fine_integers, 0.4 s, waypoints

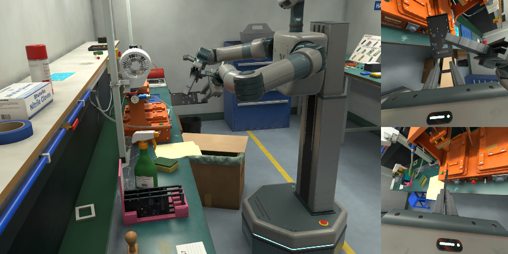R 600 -72 204, 47 58 -67, 1 -76 -65, 5. L 512 -45 192, 31 -72 -62, 0 -65 76, 32. Base. Camera 774 1658 632, -10 -94 -33, -99 12 -3
59952,-7200,20419,-23696,2134,-5985,529,51181,-4497,19164,22572,1663,3536,3244,0,0,0

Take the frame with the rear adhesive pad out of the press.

59983,-7275,20493,-23606,2140,-5982,0,51150,-4532,19180,22520,1720,3587,4230,-39,18,1
